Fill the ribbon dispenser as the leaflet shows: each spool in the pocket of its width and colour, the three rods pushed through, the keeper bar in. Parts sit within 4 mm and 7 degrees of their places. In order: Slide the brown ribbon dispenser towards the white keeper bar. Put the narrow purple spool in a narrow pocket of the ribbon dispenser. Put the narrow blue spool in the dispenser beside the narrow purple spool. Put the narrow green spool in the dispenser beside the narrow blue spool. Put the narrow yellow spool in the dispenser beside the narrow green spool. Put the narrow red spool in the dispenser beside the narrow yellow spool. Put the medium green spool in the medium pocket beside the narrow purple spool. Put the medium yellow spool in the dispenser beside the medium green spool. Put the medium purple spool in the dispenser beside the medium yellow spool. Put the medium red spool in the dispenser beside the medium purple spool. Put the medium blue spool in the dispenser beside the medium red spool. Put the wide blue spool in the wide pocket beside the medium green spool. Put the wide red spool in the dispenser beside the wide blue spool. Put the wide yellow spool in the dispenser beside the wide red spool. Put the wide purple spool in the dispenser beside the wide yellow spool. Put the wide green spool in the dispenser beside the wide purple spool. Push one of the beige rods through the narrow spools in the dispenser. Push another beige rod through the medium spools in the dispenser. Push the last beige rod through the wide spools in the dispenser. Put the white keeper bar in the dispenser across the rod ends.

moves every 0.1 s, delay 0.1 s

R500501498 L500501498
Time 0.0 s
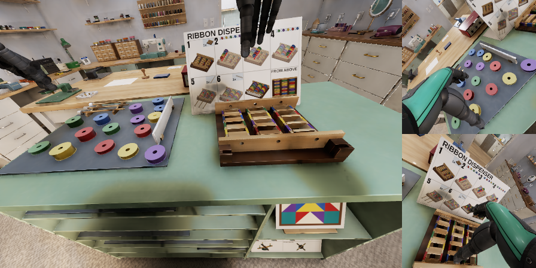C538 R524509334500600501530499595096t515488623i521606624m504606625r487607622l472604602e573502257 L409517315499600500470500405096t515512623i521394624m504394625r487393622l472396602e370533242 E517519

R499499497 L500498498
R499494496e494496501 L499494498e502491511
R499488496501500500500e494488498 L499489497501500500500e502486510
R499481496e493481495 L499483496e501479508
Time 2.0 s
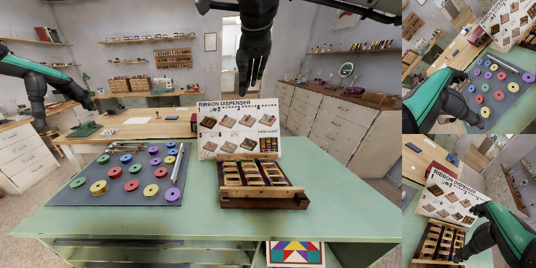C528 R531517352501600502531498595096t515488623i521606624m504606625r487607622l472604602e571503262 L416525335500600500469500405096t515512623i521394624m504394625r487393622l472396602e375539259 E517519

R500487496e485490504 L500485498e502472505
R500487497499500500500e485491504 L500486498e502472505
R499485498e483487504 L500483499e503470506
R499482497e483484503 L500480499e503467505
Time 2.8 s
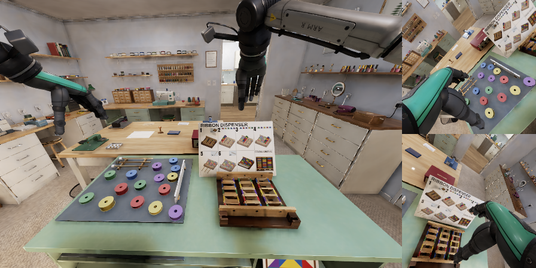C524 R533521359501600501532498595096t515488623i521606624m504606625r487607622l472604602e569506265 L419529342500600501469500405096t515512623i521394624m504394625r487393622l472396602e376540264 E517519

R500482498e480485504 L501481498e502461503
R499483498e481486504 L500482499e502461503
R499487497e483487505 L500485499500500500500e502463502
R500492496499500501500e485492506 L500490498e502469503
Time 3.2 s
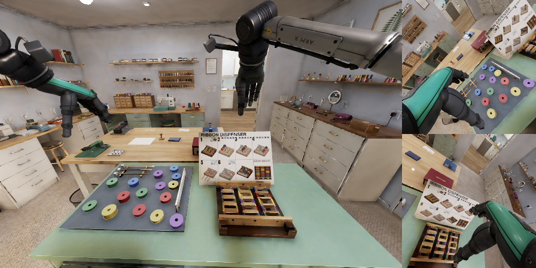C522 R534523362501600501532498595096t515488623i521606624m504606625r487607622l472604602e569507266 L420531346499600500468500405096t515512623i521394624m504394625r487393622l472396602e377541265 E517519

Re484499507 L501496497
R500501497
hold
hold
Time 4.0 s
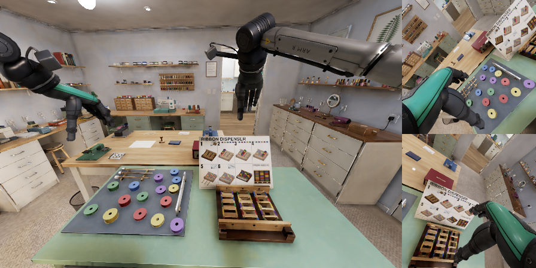C522 R535525363500600500532500595096t515488623i521606624m504606625r487607622l472604602e569507267 L420532346499600500469500405096t515512623i521394624m504394625r487393622l472396602e377542266 E517519

B501513506
B502520510
B503526514
B504532517
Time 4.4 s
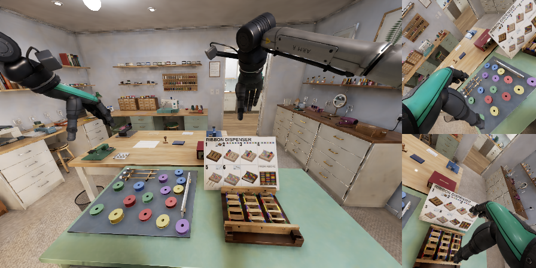C522 R535525363500600500532500595096t515488623i521606624m504606625r487607622l472604602e568507267 L420532346499600500469500405096t515512623i521394624m504394625r487393622l472396602e376541266 E518519

B504537519
B504543522
B505548525
B505552527
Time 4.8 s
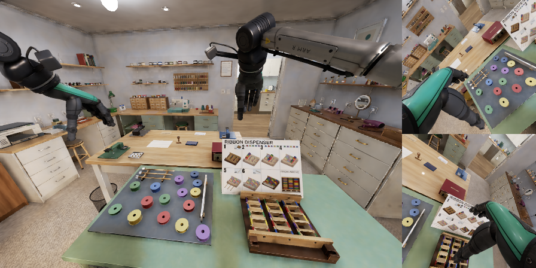C522 R535525363500600500532500595096t515488623i521606624m504606625r487607622l472604602e568507267 L420532346499600500469500405096t515512623i521394624m504394625r487393622l472396602e376541266 E518519

B505555529
B505558530
B506560531
B506561531
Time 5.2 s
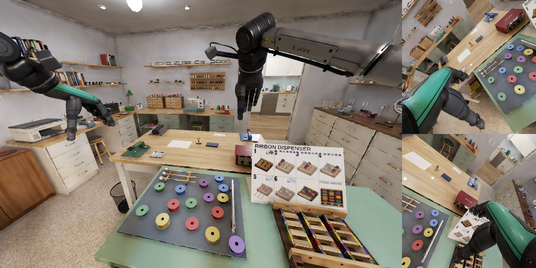C522 R535525363500600500532500595096t515488623i521606624m504606625r487607622l472604602e569507267 L420532346499600500469500405096t515512623i521394624m504394625r487393622l472396602e377541265 E517519

B506561532
B506561532
B506560531
B505558530
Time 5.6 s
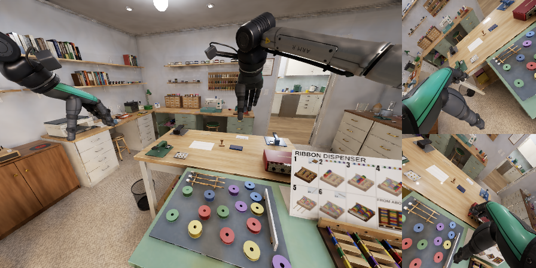C522 R535525363500600500532500595096t515488623i521606624m504606625r487607622l472604602e569507267 L420532346499600500469500405096t515512623i521394624m504394625r487393622l472396602e377541265 E517519

B505555528
B505552527
B505548525
B504543522
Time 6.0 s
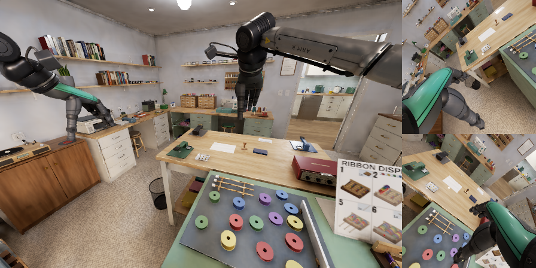C522 R535525363500600500532500595096t515488623i521606624m504606625r487607622l472604602e569507267 L420532346499600500469500405096t515512623i521394624m504394625r487393622l472396602e377541265 E517519

B504537519
B504531516
B503525513
B502519510
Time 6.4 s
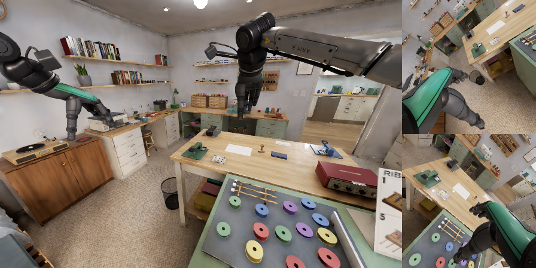C522 R535525363501600500532500595096t515488623i521606624m504606625r487607622l472604602e570507266 L420533346500600500469500405096t515512623i521394624m504394625r487393622l472396602e377541265 E517519

B501512507
B501506503
hold
hold
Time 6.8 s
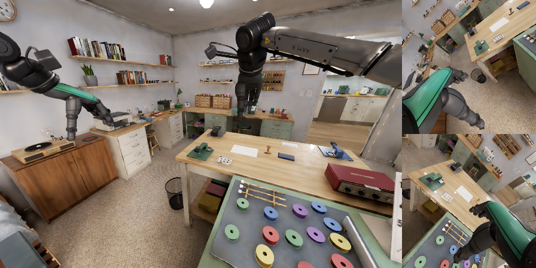C522 R535525363500600500532500595096t515488623i521606624m504606625r487607622l472604602e569507267 L420532346500600500469500405096t515512623i521394624m504394625r487393622l472396602e377541265 E517519

hold
hold
hold
hold
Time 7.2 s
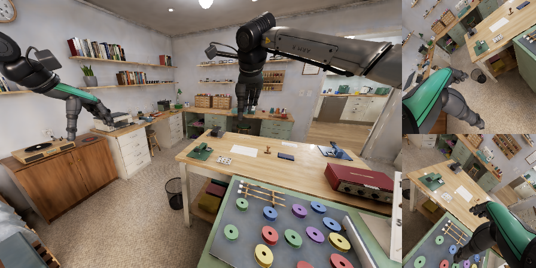C522 R535525363500600500532500595096t515488623i521606624m504606625r487607622l472604602e569507267 L420532346499600500469500405096t515512623i521394624m504394625r487393622l472396602e377541265 E517519

hold
hold
L500501497 E499500
E486504
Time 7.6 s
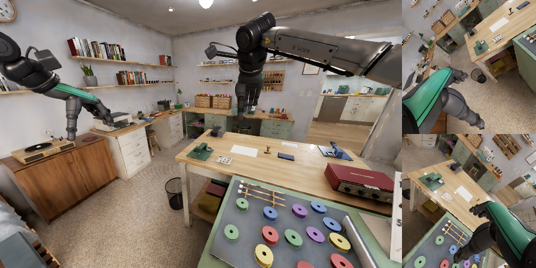C522 R534525363500600500532500595096t515488623i521606624m504606625r487607622l472604602e569507267 L420532346499600500469500405096t515512623i521394624m504394625r487393622l472396602e377542265 E517519

L499501498500500500500 E460511
E427520
E394529
E368536
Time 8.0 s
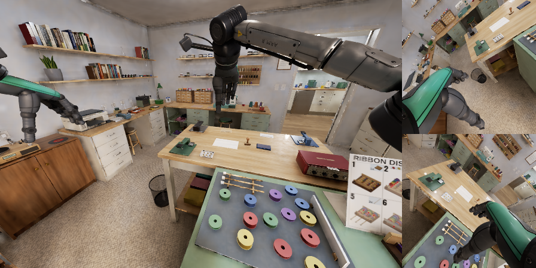C526 R501523368500600500508500600096t515488623i521606624m504606625r487607622l472604602e558506283 L394531324499600500493500400096t515512623i521394624m504394625r487393622l472396602e371540235 E504523

L501500497 E353540
E351540
E363537
E386531
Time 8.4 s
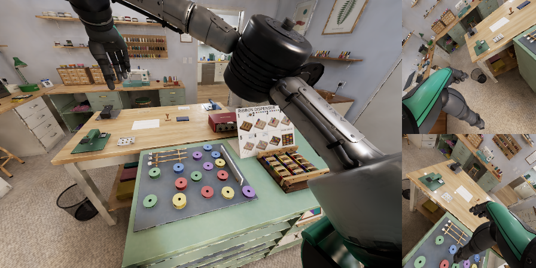C535 R420520344500600500449500586096t515488623i521606624m504606625r487607622l472604602e515503307 L358528247499600500552500414096t515512623i521394624m504394625r487393622l472396602e391537161 E468533

E419522
hold
hold
hold
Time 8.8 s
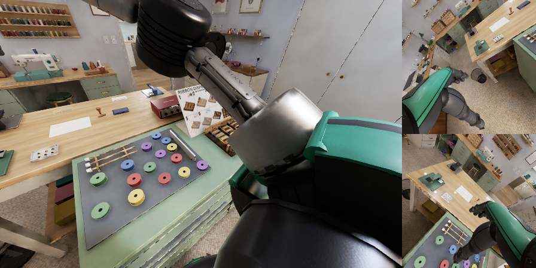C539 R392519319500600500427500569096t515488623i521606624m504606625r487607622l472604602e493501309 L358526208499600499573500432096t515512623i521394624m504394625r487393622l472396602e413535134 E452537

hold
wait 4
Ri498500500m500487500r500495501
Ri496500500m500461491r500472499l501485506
Ri495500500m501443468r501440477l505454502
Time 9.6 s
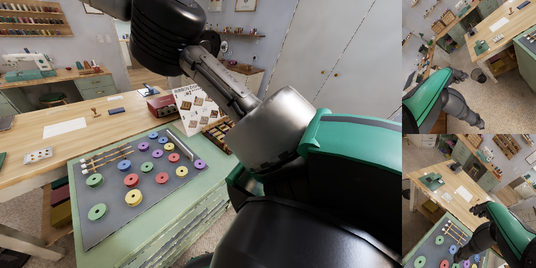C539 R391519318500600500427500568096t515488623i520606624m504599625r487604622l472604602e493501309 L358526207499600499573500432096t515512623i521394624m504394625r487393622l472396602e414535134 E452537

Rm502452453r502440452l507436478
Ri498500500m502476459r504464447l506451454
Rm501494478r502491466l504479458
Rl501499476
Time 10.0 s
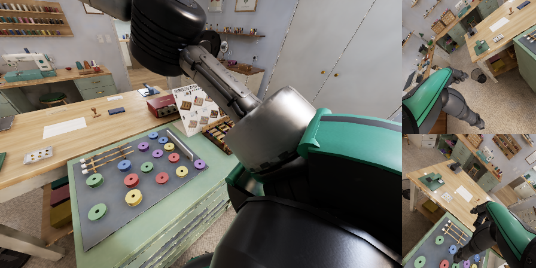C539 R391519318500600500427500568071t515488623i516604624m506544578r490540573l478537574e493501309 L358526207499600499573500432096t515512623i521394624m504394625r487393622l472396602e414535134 E452537

Rr500501497l501501495
Rl501500498
R503503498499500501500r500500499l500500498
R500505497497499502500l500500498
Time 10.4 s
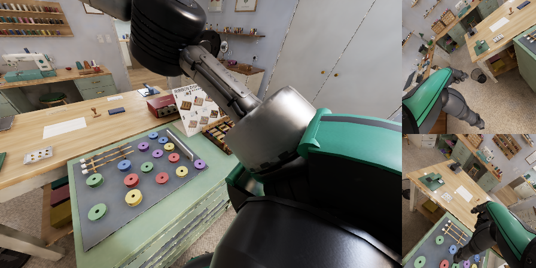C539 R391519318500600500427500568072t515488623i516605624m506544575r490540567l479538562e493501310 L358526207499600499573500432096t515512623i521394624m504394625r487393622l472396602e414535134 E452537

R498507496495498504500
R495510495493498505500l500501499
R493513495490497507500
R491514494487497509500e490516501
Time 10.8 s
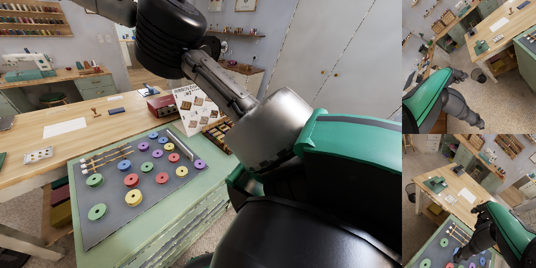C539 R388522317494600492425501567072t515488623i516605624m506544575r490540566l478539560e493505313 L358526207499600499573500432096t515512623i521394624m504394625r487393622l472396602e414535134 E452537

R490514494485497510500
R489513493483498512500
R489513492479499514500
R490511493476499516500e496527510
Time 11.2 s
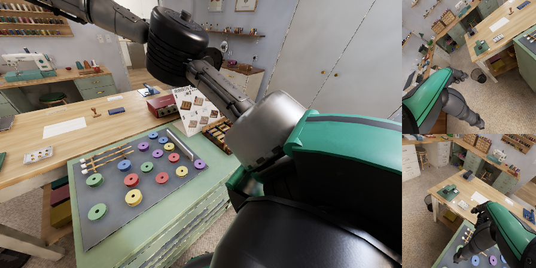C539 R382527314480593470422503563072t515488623i516605624m506544575r490540566l478539559e496512319 L358526207499600499573500432096t515512623i521394624m504394625r487393622l472396602e414535134 E452537

R491507495474500517500e500528510
R493503498472502518500e500530510
R495500502469504519500e502534510
R499496509467507520500e503536511
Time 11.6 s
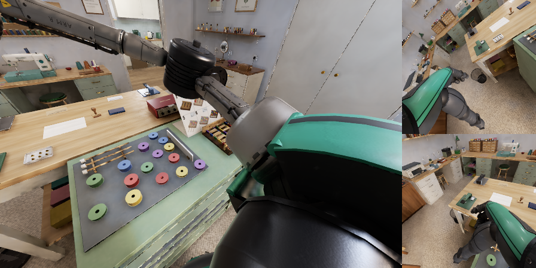C539 R376528311459567439422508562072t515488623i516605624m506544575r490540566l478539559e502522327 L358526207499600499573500432096t515512623i521394624m504394625r487393622l472396602e414535134 E452537

R503491517465509520500e508536510
R509490526463511520500e510539509
R515489536461513521500e513541508
R522490547460516521500e516540507
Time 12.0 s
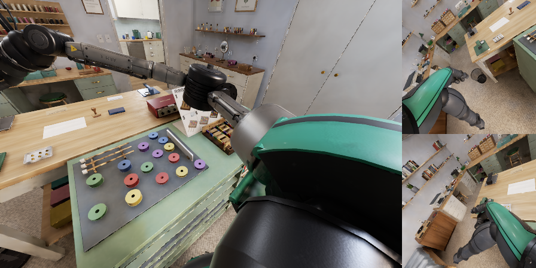C539 R376523319437515424426519565072t515488623i516605624m506544575r490540566l478539559e513535334 L358526207499600499573500432096t515512623i521394624m504394625r487393622l472396602e414535134 E452537

R530493557459518521500e518540505
R538497566458520521500e520542502
R547500573457523521500e520544499
R556504579455525522500e519544496
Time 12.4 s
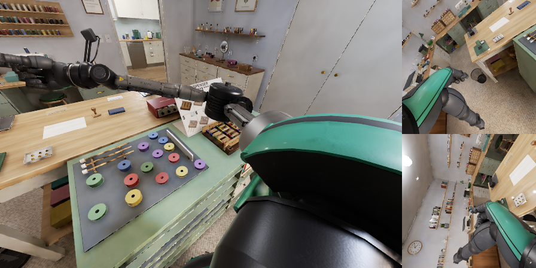C539 R388520347425454453435538566072t515488623i516605624m506544575r490540566l478539559e529546338 L358526207499600499573500432096t515512623i521394624m504394625r487393622l472396602e414535134 E452537

R566511583454526523500e519539495
R576522582454527525500e519533494
R585533577456529525500e520527493
R593541570459531525500e520520493
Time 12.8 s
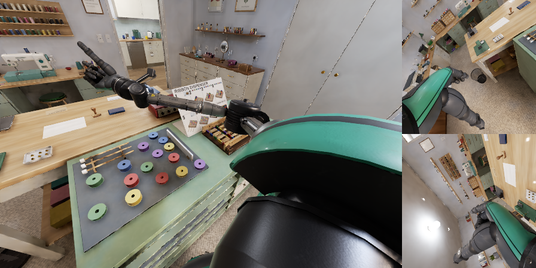C539 R417526384441422523443559557072t515488623i516605624m506544575r490540566l478539559e545557337 L358526207499600499573500432096t515512623i521394624m504394625r487393622l472396602e414535134 E452537

R600543560461533526500e519514493
R605543548463535527500e517510494
R606543534465536527500
R602538525470536527500
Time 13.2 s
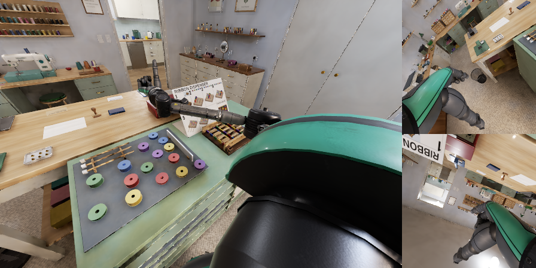C539 R460544410494439579444568548072t515488623i516605624m506544575r490540566l478539559e561559333 L358526207499600499573500432096t515512623i521394624m504394625r487393622l472396602e414536134 E452537

R589515528476534529500e495509498
R577497534481532531500e482513501
R572495533482530533500e476515502
R570504526482528533500e475517501
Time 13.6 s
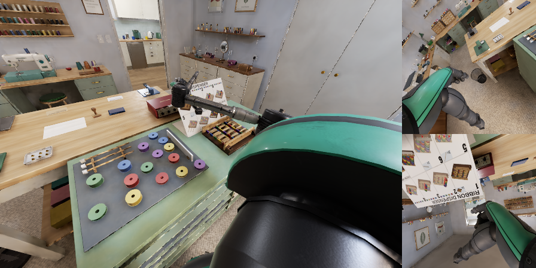C539 R498551422550477583440560553072t515488623i516605624m506544575r490540566l478539559e564559332 L358526207499600499573500432096t515512623i521394624m504394625r487393622l472396602e414535134 E452537

R568512518482526532500e476516501
R563520510482524532500e476515501
R558525504482523531500e476513501
R551529498482522530500e476511502
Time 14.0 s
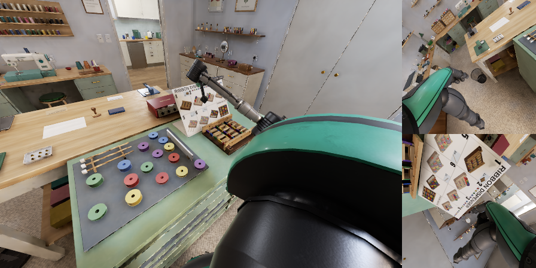C539 R524557428576526559436546562072t515488623i516605624m506544575r490540566l478539559e563564331 L358526207499600499573500432096t515512623i521394624m504394625r487393622l472396602e414535134 E452537

R543532493482520528500e477509503
R536532490482518527500e478507503
R530531488483516526500e480504504
R525530486484515524500e483501504
